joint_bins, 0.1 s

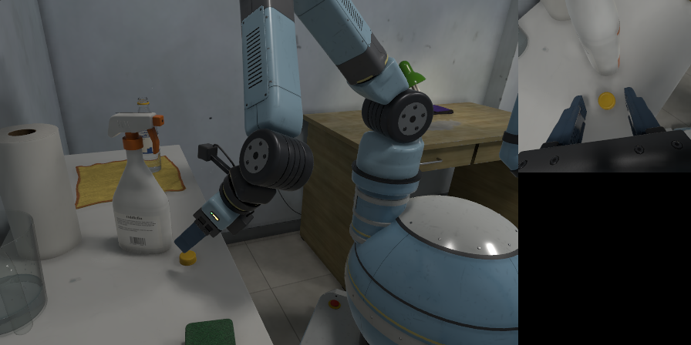R joints -41 42 46 119 92 -69 143, 428 543 64, 67 2 -74, 3 -100 0, 55. Camera 103 982 419, 38 -83 -40, -91 -42 2

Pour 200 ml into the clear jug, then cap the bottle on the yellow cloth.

128 130 126 128 125 129 130 148
